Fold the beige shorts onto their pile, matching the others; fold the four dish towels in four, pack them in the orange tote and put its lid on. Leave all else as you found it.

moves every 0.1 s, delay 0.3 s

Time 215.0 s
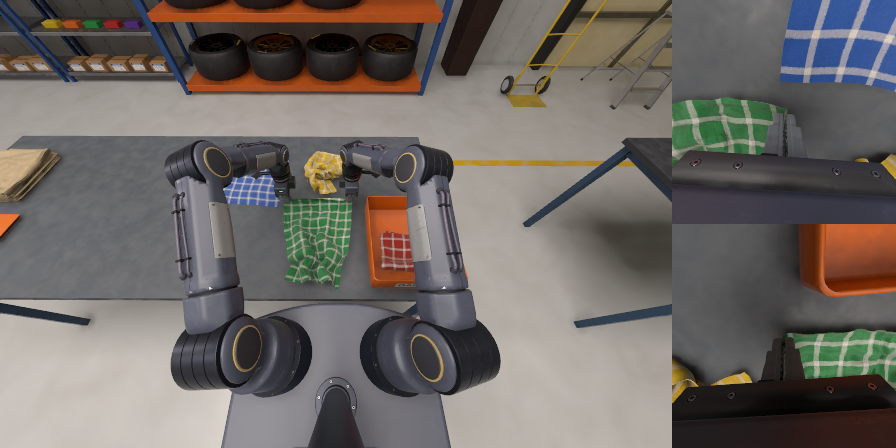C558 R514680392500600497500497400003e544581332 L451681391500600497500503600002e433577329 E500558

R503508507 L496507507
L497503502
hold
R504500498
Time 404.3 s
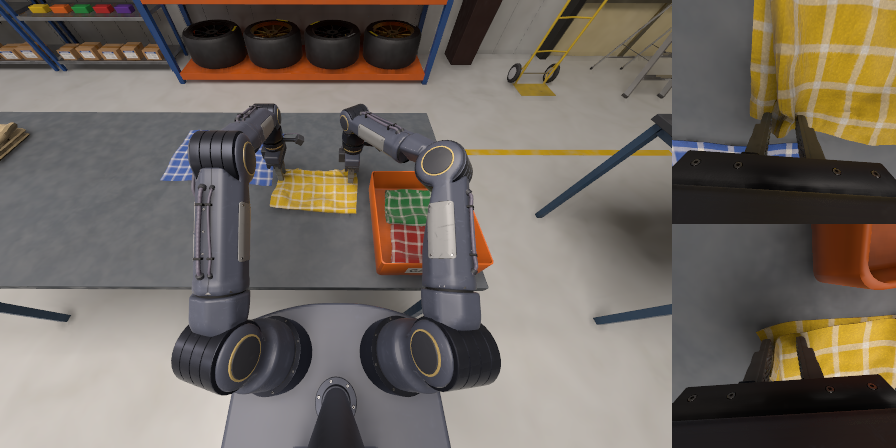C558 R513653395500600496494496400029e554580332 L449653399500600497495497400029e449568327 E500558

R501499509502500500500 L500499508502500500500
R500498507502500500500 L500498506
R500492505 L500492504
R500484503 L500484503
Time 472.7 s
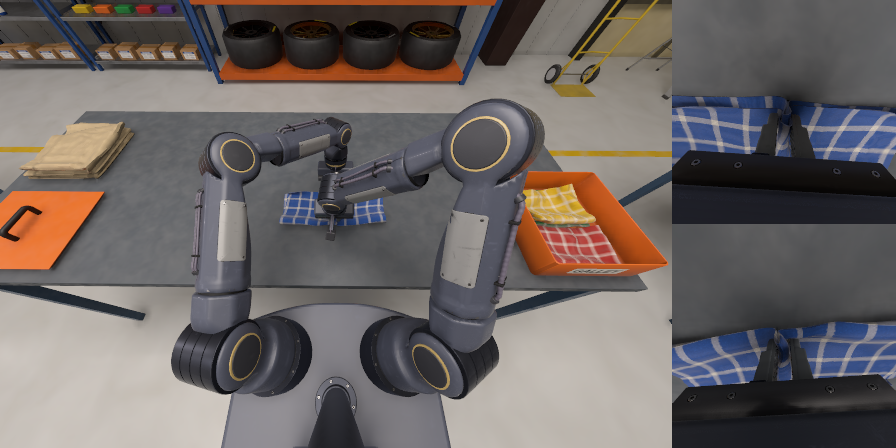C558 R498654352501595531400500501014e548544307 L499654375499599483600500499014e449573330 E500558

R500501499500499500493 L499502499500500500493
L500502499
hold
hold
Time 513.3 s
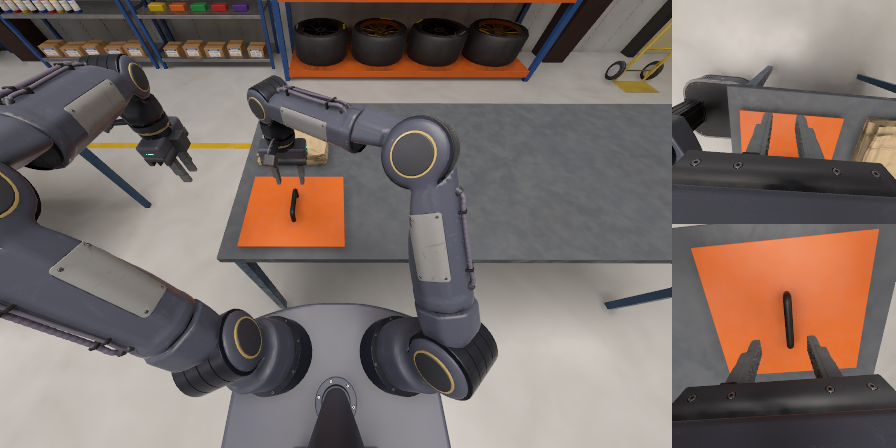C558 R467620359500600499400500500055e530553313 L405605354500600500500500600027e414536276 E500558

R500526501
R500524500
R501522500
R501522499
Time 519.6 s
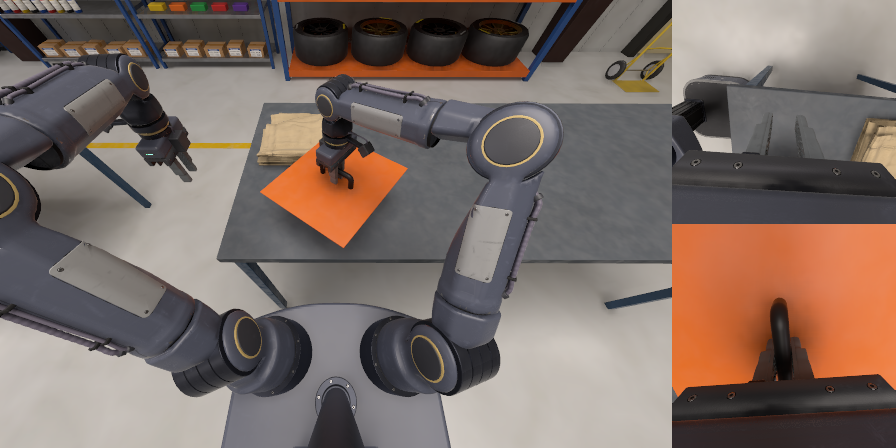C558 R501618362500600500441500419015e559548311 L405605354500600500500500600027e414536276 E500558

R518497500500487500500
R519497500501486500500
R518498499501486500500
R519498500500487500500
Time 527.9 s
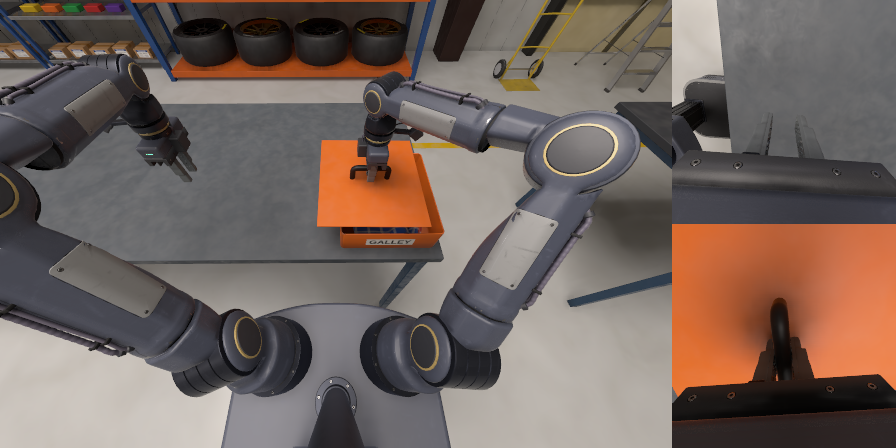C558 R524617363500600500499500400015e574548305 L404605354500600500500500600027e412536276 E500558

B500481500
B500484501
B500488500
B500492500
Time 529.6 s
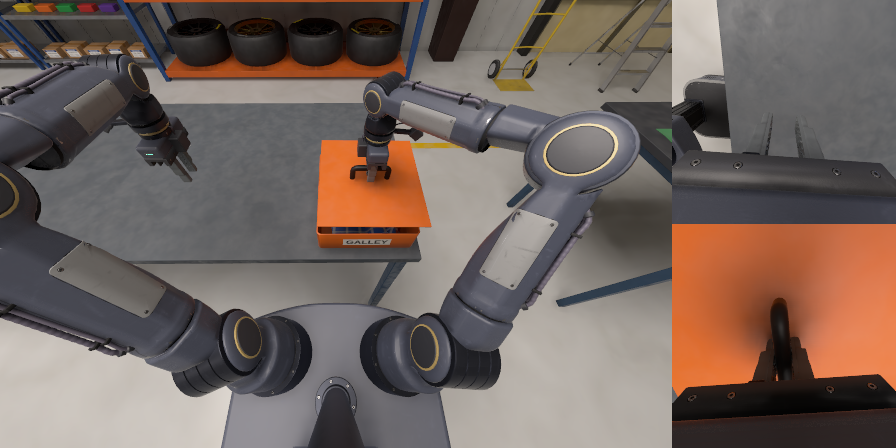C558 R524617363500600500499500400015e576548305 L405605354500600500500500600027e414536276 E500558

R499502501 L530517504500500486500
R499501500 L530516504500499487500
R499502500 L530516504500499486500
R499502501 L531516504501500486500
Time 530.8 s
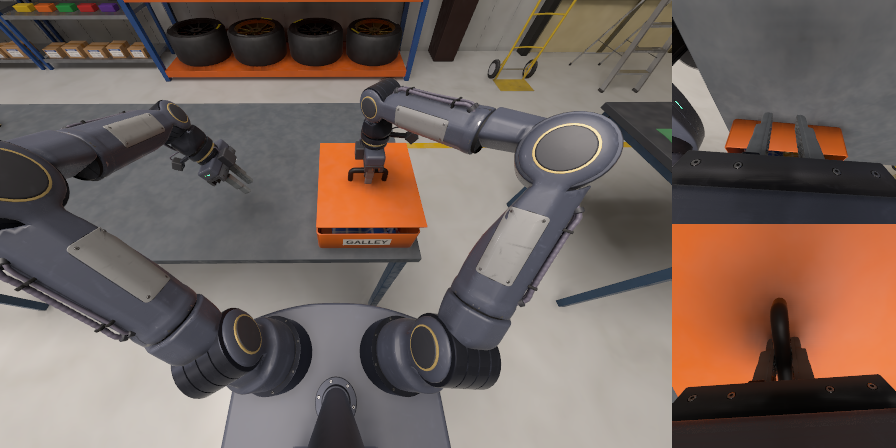C558 R523621365500600500500500400015e575550308 L438623359549587500499500600027e409543286 E500558

R500504500 L534514508500500487500
R500504500 L534514508501500487500
R500503500 L531513508501499488500
R500501499 L520508504500499492500
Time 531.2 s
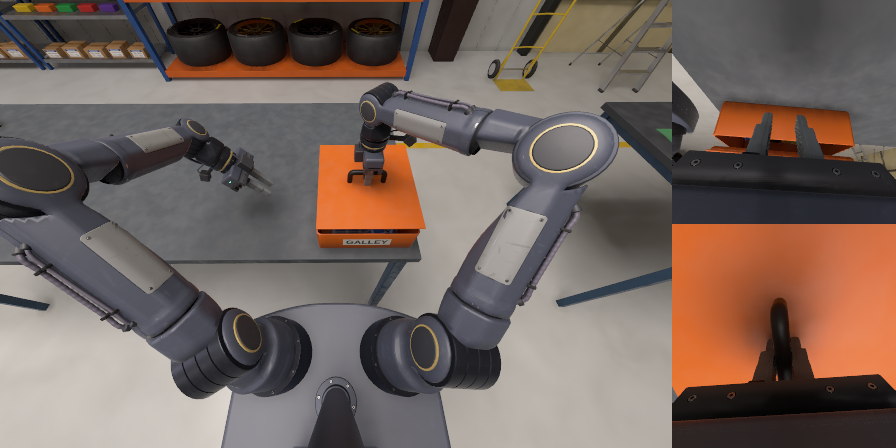C558 R523624365500600500500500400015e575550308 L451630363565576500499500600027e406549293 E500558

L508502501500500496500
hold
hold
hold
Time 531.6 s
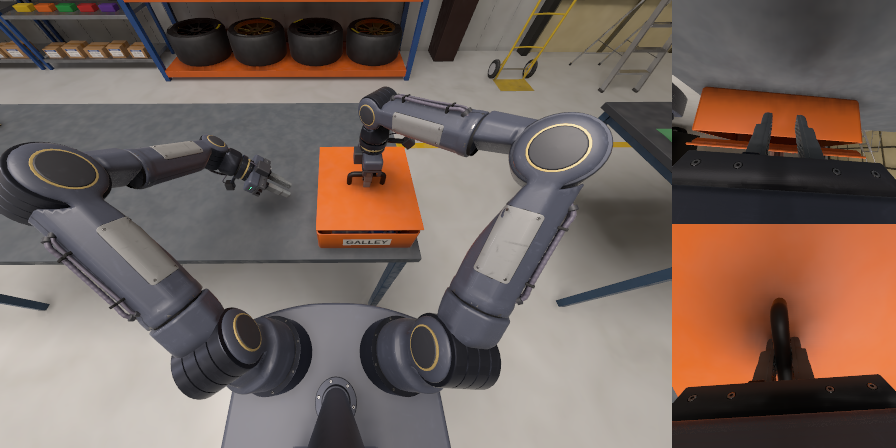C558 R522626365500600500500500400015e575551309 L463635366576565501499500600027e403556300 E500558

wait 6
R500501499
R500503499
R501504500
R501503500
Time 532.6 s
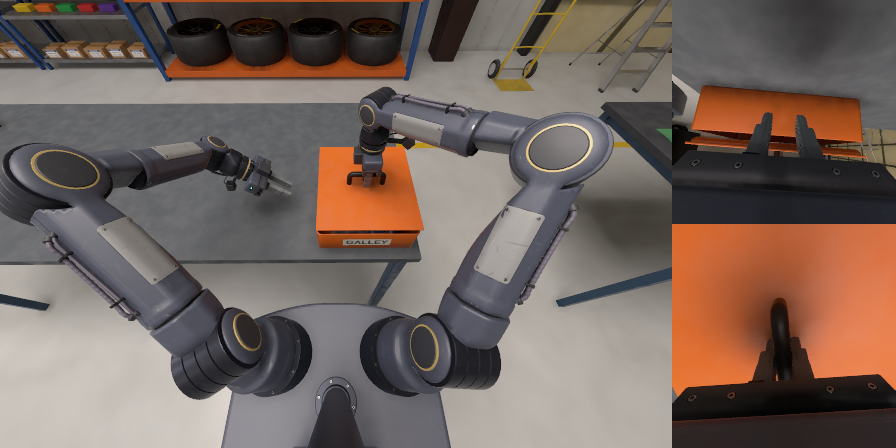C558 R522626365500600500500500400015e575551309 L463635366577564501499500600027e403556300 E500558

R501503499
R500503498
R500503499
R500502499
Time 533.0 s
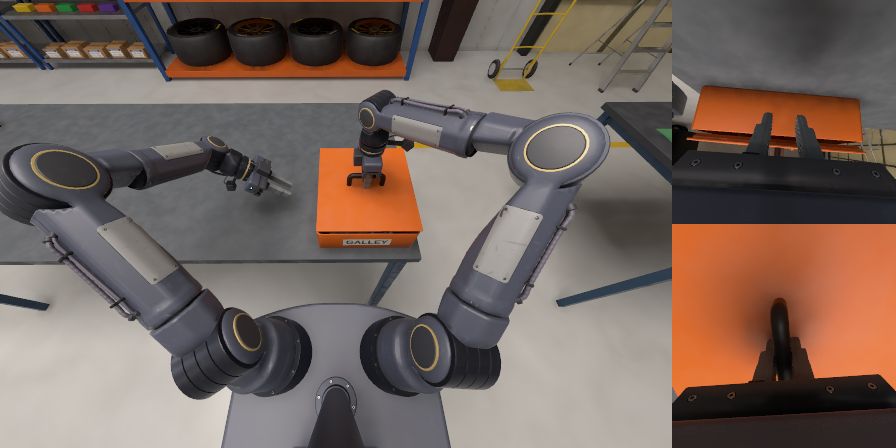C558 R522628366500600500500500400015e575551309 L463635366577564501499500600027e403556300 E500558

R500502499
R500501499
R501501499
R501501499
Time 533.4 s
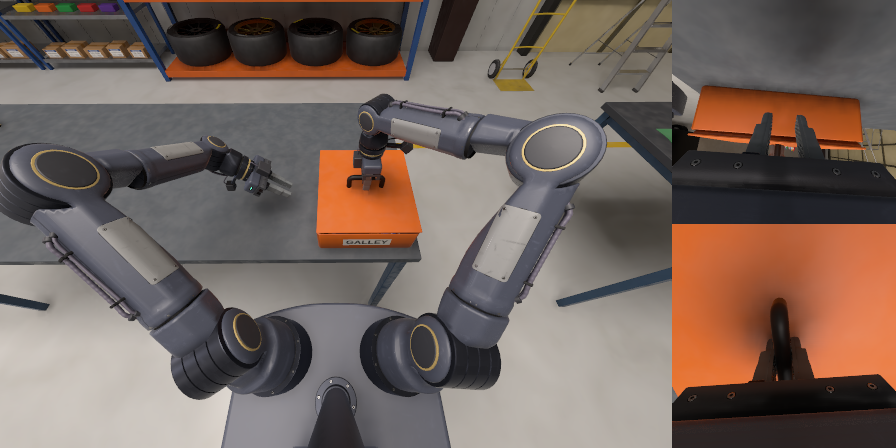C558 R522630366500600500500500400015e575552310 L463635366577564501499500600027e403556300 E500558

R500501499
R500501499
hold
R501499499500500500500
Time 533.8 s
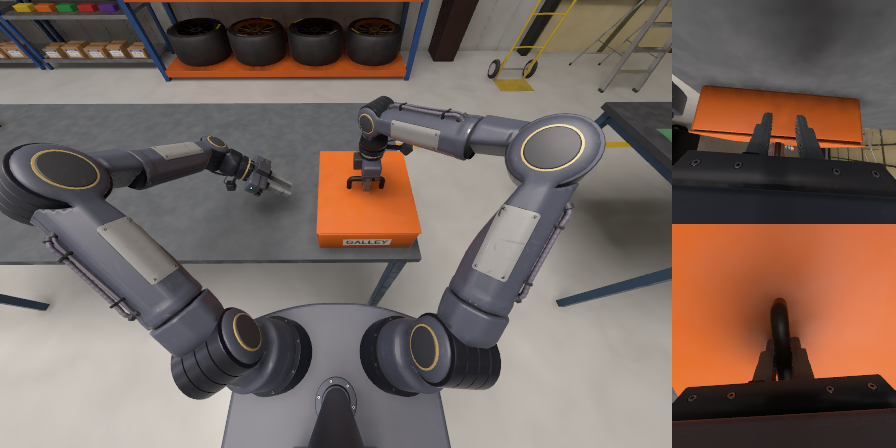C558 R522631366500600500500500400015e575552310 L463635366577564501499500600027e403556300 E500558

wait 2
R500499499
R500500499
R500501499
R500502499
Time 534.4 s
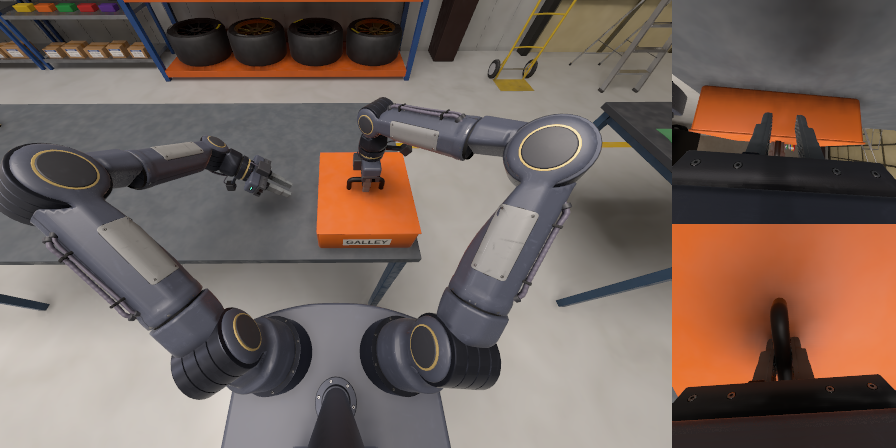C558 R522632366500600499500499400015e575553311 L463635366577564501499500600027e403556300 E500558

R500503499
R500504499
hold
hold
R500506499
R500507499
R500509499
R500510499
R500512499
R500513499
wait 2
R500511499
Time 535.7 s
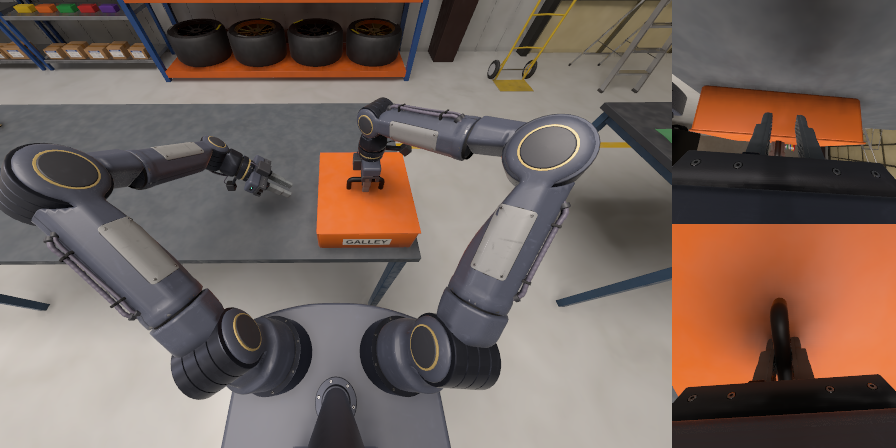C558 R522632366500600500500500400015e574553312 L463635367577564501499500600027e403557301 E500558

R500508499
R500506499
R500503499
R500501499
R500499499
R501497498
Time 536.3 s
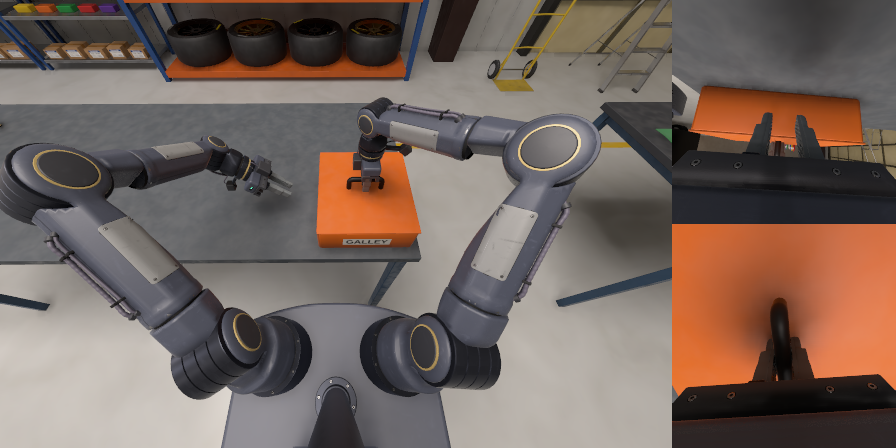C558 R522632366500600500500500400015e574553311 L463635367577564501499500600027e403557301 E500558

hold
R501496498
R500496499
hold
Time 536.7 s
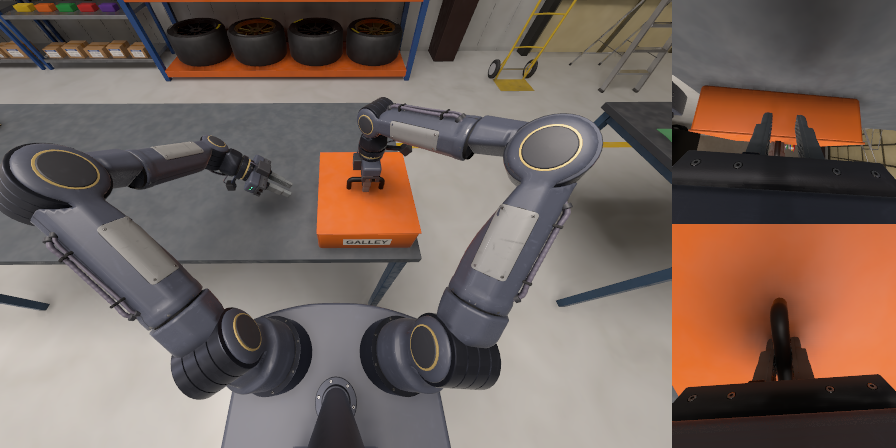C558 R522631366500600500500500400015e574552311 L463635366577564501499500600027e403556300 E500558

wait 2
R500496499
R500493499
R500491499
R501492499
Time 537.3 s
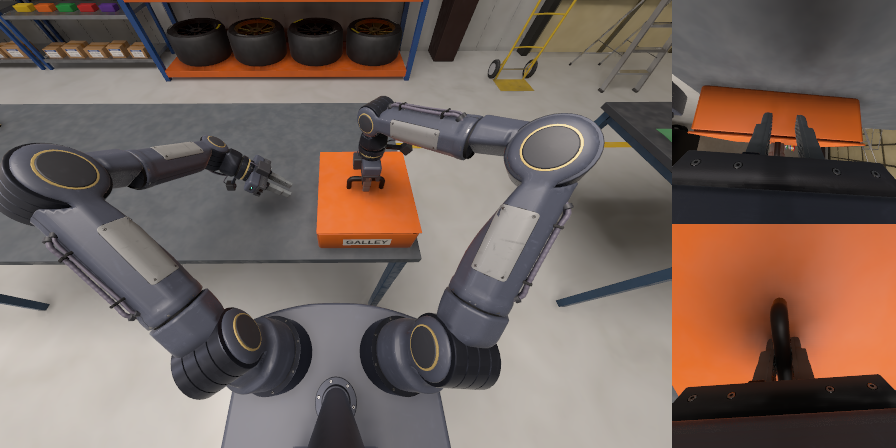C558 R522631366500600499500499400015e574552310 L463635366577564501499500600027e403556300 E500558

R501497499
R501501499
R500504499
R500505499
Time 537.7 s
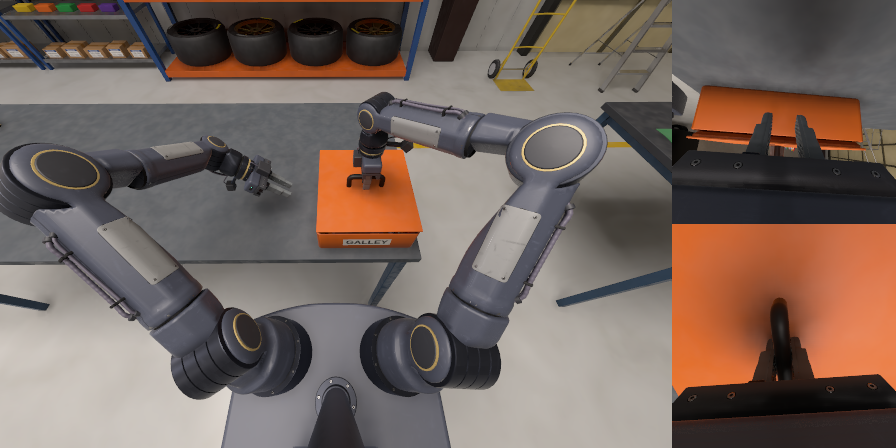C558 R522628366500600500500500400015e574551310 L463635366577564501499500600027e403556300 E500558

R500504499
R501503499
hold
hold
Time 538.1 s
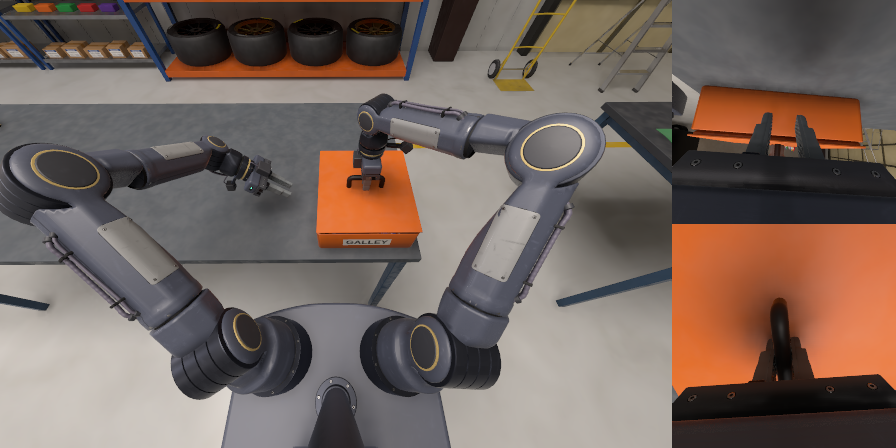C558 R522630366500600500500500400015e574552310 L463635366577564501499500600027e403556300 E500558

hold
R500500499
R500502499
R500504499
R501504499
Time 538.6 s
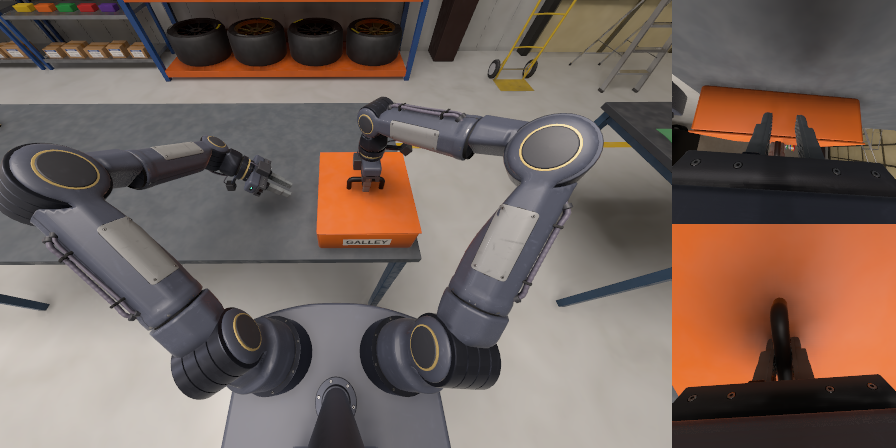C558 R522631366500600499500499400015e574552310 L463635366577564501499500600027e403556300 E500558

R501506499
R501508499
R501510499
R501512499
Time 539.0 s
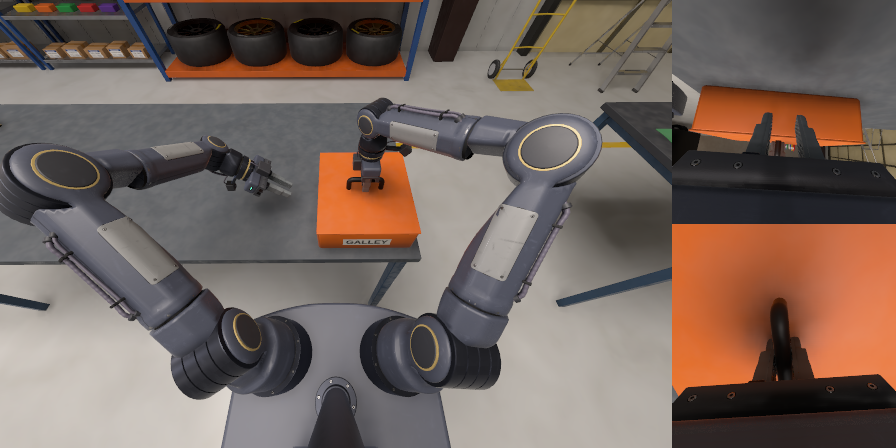C558 R522632366500600500500500400015e574552311 L463635366577564501499500600027e403556301 E500558

R501514499
R501516499
hold
hold
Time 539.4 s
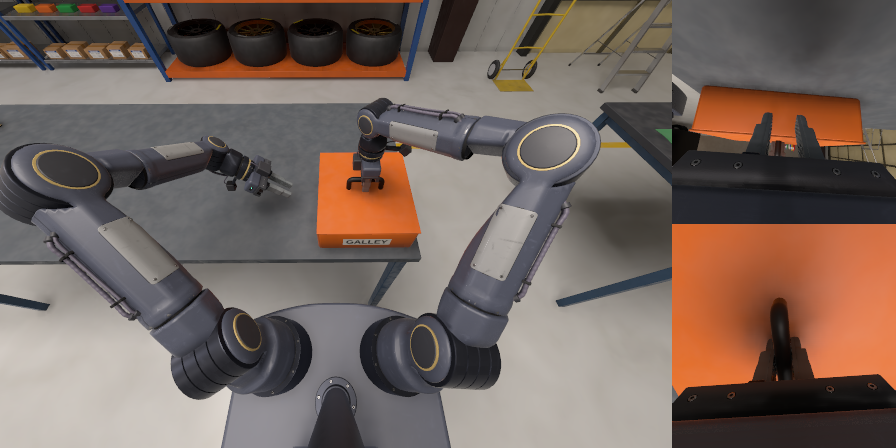C558 R522632366500600500500500400015e574553312 L463635366577564501499500600027e403557301 E500558

R501513499
R501510499
R501507499
R501504499
R501501499
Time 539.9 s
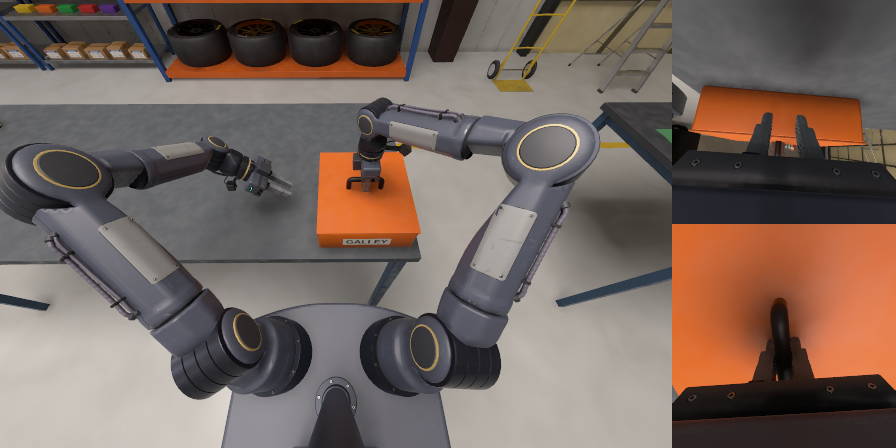C558 R522632366500600500500500400015e574553312 L463635367577564501499500600027e403557302 E500558

R501499499
R501498499e502503502
R501497498
hold
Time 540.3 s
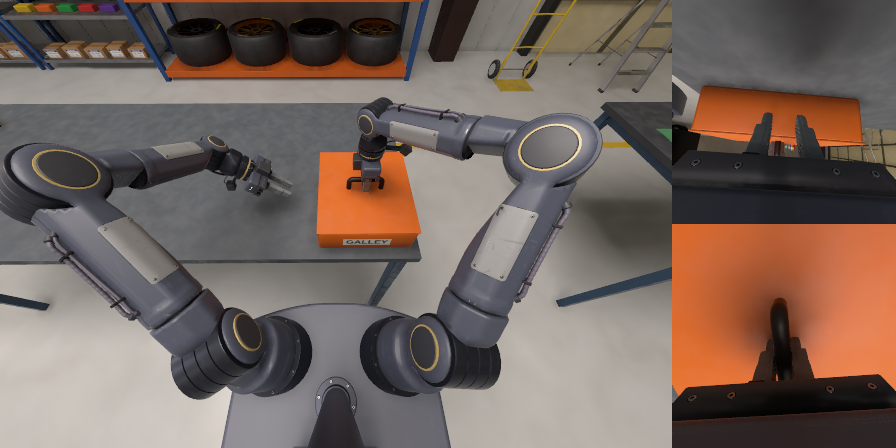C558 R522631366500600500500500400015e574552311 L463635366577564501499500600027e403556301 E500558

hold
hold
hold
R500500499
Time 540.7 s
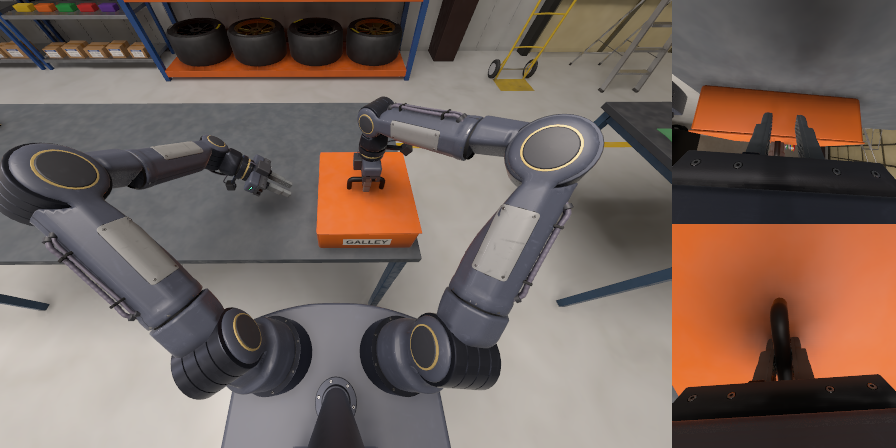C558 R523631366500600499500499400015e575553311 L463635366577564501499500600027e403556300 E500558

R500501499
R500501499
hold
hold
R500501499500500500534
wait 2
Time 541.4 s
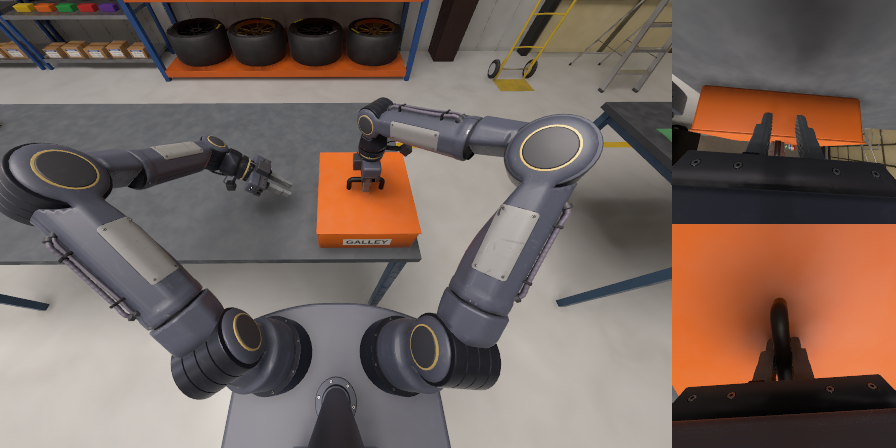C558 R522631366500600500500500400015e575553311 L463635366577564501499500600027e403556300 E500558

hold
hold
hold
hold
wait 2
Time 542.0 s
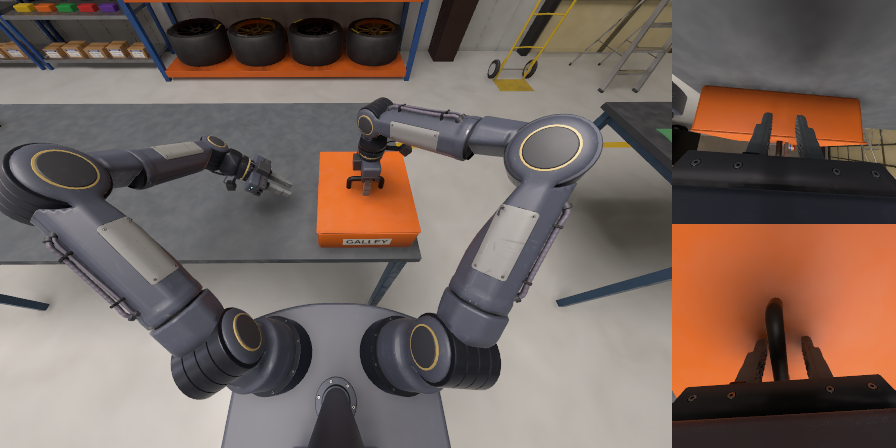C558 R522631366500600500500500400048e575553311 L463635366577564501499500600027e403556301 E500558

hold
R501491500 L500497499500500502539
R501480500 L499495499500500503500
R501473499 L498493497500500503500
R501474499 L496492497500500503500
R501475500 L496491497500500503500
R501478499 L496491497501500503500
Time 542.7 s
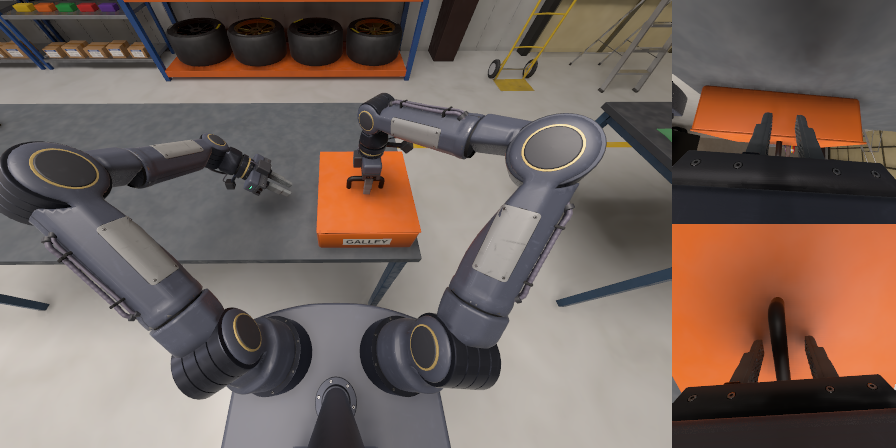C558 R522628366500600500500500400049e575552310 L463634366575566500499500600027e404555300 E500558

R501480499500499500500 L496491496501500503500
R501480499500499500540 L495491496500500504540
R503482498500500500540 L494491495500500506540
R507483497500500500540 L493490495500500507530
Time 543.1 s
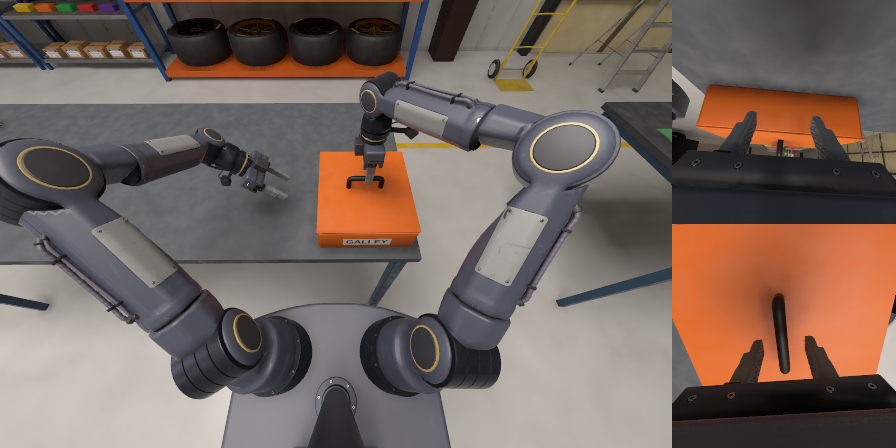C558 R523618366500600500500500400049e574549307 L461631365573569501499500600066e405552297 E500558

R513484495500500500540 L492490493500500508500
R518485493500500500538 L491489493500500509500
R524485491 L490488491500500509500
R528486489 L490488491500500509500
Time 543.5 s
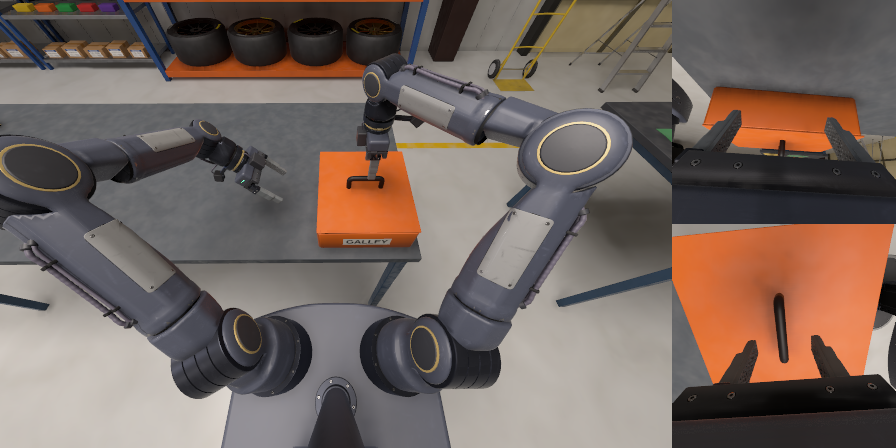C558 R524610365500600500501500400072e574547305 L459627364567574501499500600106e407548294 E500558

R533486488 L488488489500500509500
R538487486 L488486488500500509500
R542487485 L487486487499500509500
R545488484 L486485487499500509500
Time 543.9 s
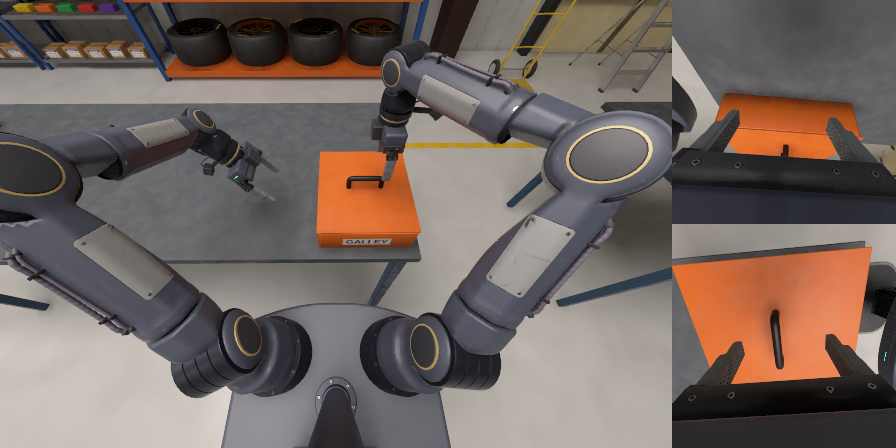C558 R533604362500600500501500400106e578544299 L454623361557582501499500600106e410543289 E500558

R548489482e514492469 L485485486500500508500
R550491481e512492468 L485485485500500508500
R553492480 L484484485500500509500
R551493482 L485484486500500508500
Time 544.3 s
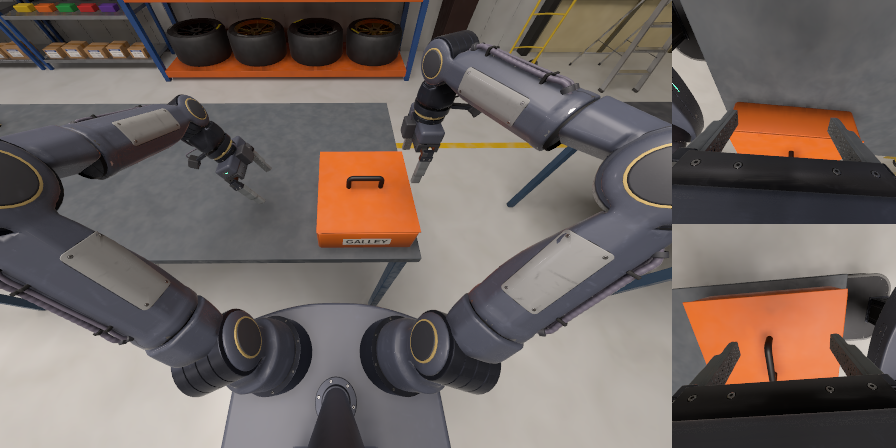C558 R549599357500600500501500400110e584540286 L449617356546589501499500600110e413539282 E500558

R532495488 L490490490500501505500
R512498495
hold
hold
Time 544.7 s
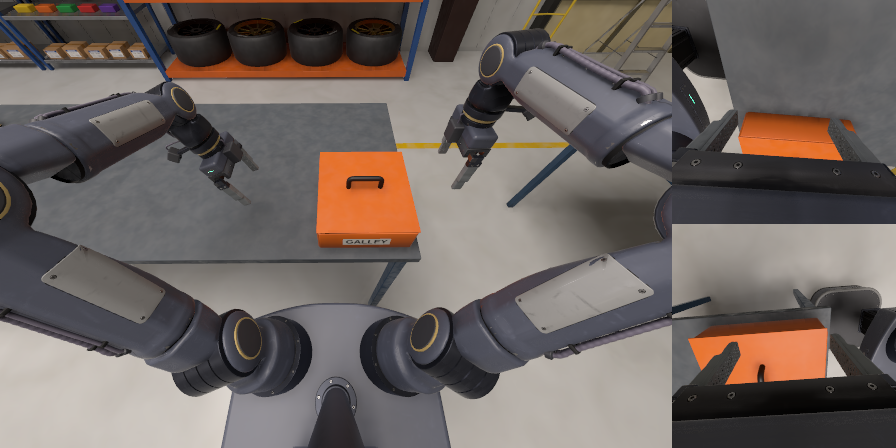C558 R571596349500600500501500400110e587536273 L442611350536593501499499600110e414535275 E500558

hold
hold
hold
R499500499 L499499499
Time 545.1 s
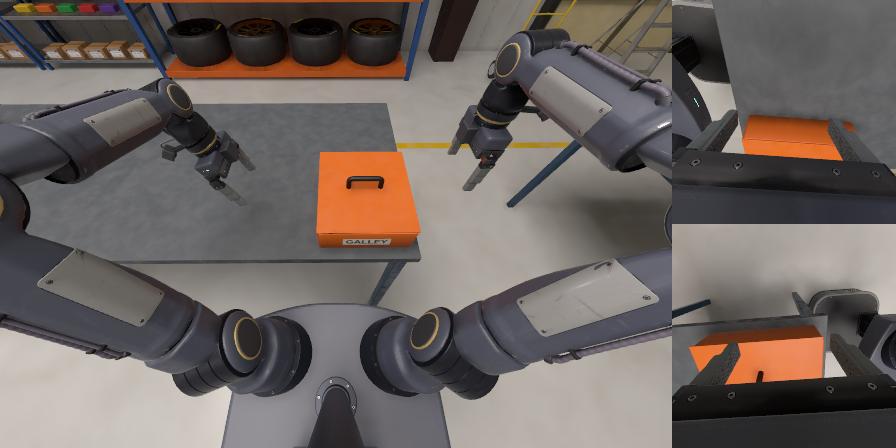C558 R574596348500600500501500400110e587536271 L441610350534594500500500600110e415535274 E500558

hold
hold
hold
hold
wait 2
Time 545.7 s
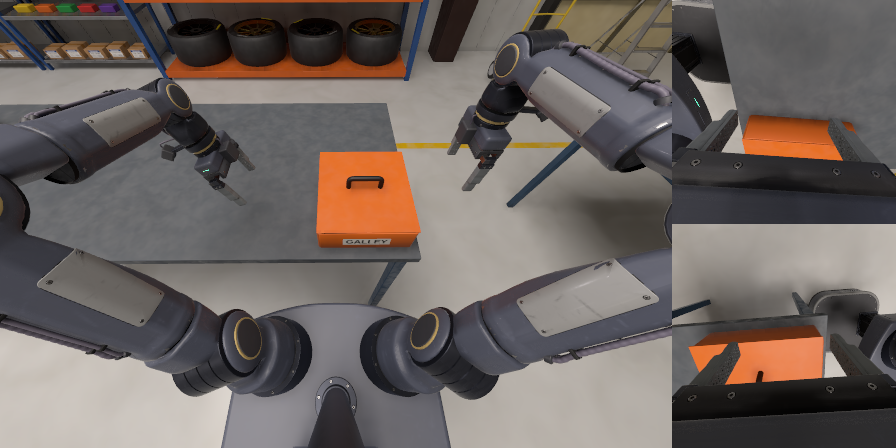C558 R574596348500600500501500400110e587536271 L441610350534594500499500600110e415535274 E500558

hold
hold
hold
hold
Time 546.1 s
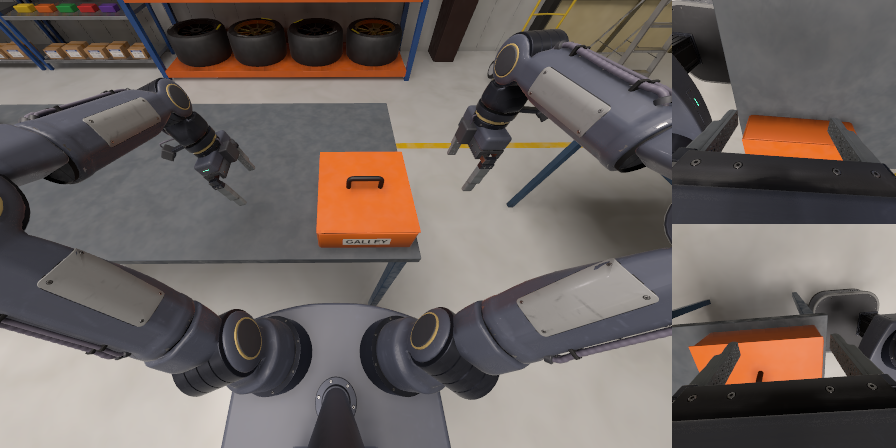C558 R574596348500600500501500400110e587536271 L441610350534594500499500600110e415535274 E500558

hold
hold
hold
hold
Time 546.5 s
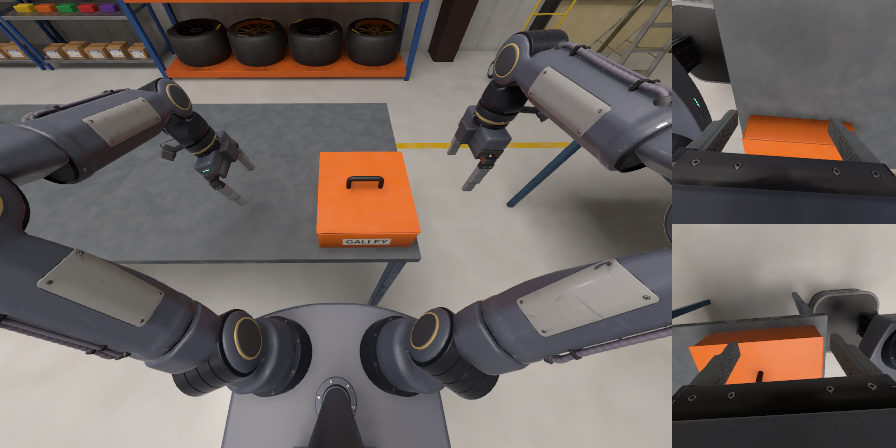C558 R574596348500600500501500400110e587536271 L441610350534594500499500600110e415535274 E500558

done
